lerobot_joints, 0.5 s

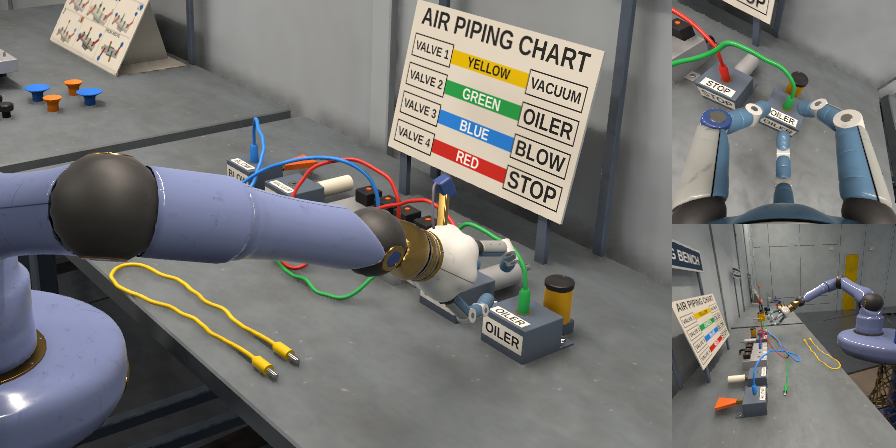R joints 63 68 71 106 121 -5 -91, 679 12 122, 71 53 -47, 50 -84 -19, 38, tips 0 -26 146, 22 13 147, -26 14 147. Torso joints 529. Base. Camera 273 -1147 714, 17 90 -40, 98 -18 1
{"j1.pos": 63.0, "j2.pos": 67.9, "j3.pos": 71.1, "j4.pos": 105.8, "j5.pos": 120.6, "j6.pos": -4.9, "j7.pos": -91.1, "grip.pos": 27, "thumb_x.pos": 0.0, "thumb_y.pos": -25.9, "thumb_z.pos": 146.5, "index_x.pos": 22.3, "index_y.pos": 12.8, "index_z.pos": 146.6, "middle_x.pos": -26.3, "middle_y.pos": 13.9, "middle_z.pos": 147.2, "t1.pos": 529.1, "forward.pos": 0.0, "left.pos": 0.0, "turn_left.pos": 0.0}

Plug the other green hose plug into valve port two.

{"j1.pos": 71.9, "j2.pos": 70.0, "j3.pos": 88.0, "j4.pos": 112.5, "j5.pos": 134.5, "j6.pos": -25.7, "j7.pos": -84.4, "grip.pos": 25, "thumb_x.pos": 0.0, "thumb_y.pos": -26.4, "thumb_z.pos": 147.3, "index_x.pos": 22.1, "index_y.pos": 12.5, "index_z.pos": 146.5, "middle_x.pos": -23.3, "middle_y.pos": 12.6, "middle_z.pos": 147.2, "t1.pos": 530.9, "forward.pos": 0.0, "left.pos": 0.0, "turn_left.pos": 0.0}
